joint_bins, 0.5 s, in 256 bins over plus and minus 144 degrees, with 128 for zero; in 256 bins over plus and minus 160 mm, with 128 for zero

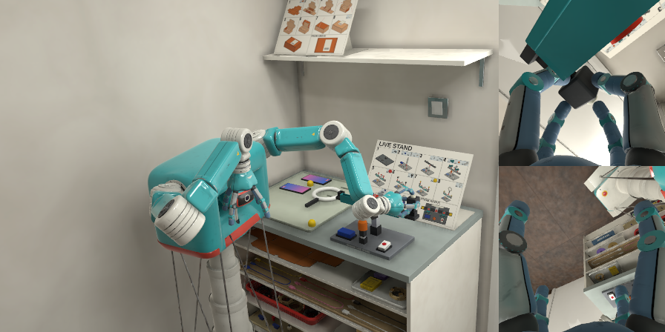R joints 89 63 -38 128 124 -111 4, 285 -210 358, 0 0 -100, 0 100 0, 126, tips 0 -73 123, 72 0 123, 0 72 123, -72 0 123. L joints 101 28 -125 77 -123 99 -131, 606 330 199, 43 88 -21, -90 44 -2, 37, tips 0 23 123, 26 0 123, 0 -27 123, -27 0 123. Torso joints 472. Base. Camera 1040 -1264 961, -53 78 -34, 84 53 -11

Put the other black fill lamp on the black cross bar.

128 128 128 128 128 128 128 255 128 128 128 128 128 128 128 128 128 128 128 128 129 127 129 130 129 130 129 110 128 134 128 133 128 128 128 124 128 125 128 128 128 128 128 128
